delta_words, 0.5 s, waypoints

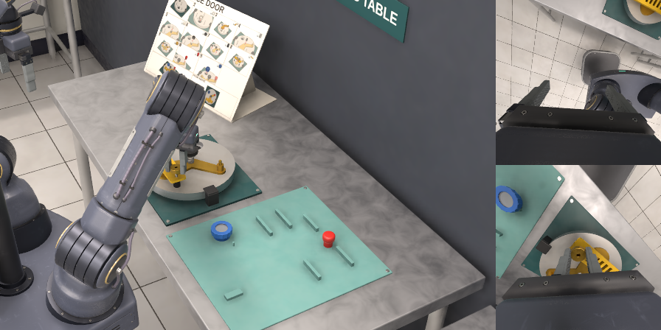R -169 1075 1423, 0 100 0, -97 0 25, 27. L -538 864 1496, 0 100 0, 70 0 -72, 110. Base. Camera 1172, 0 60 80, 100 -1 0

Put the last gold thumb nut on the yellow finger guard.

R down 9 close 6 L right 0 B500500500
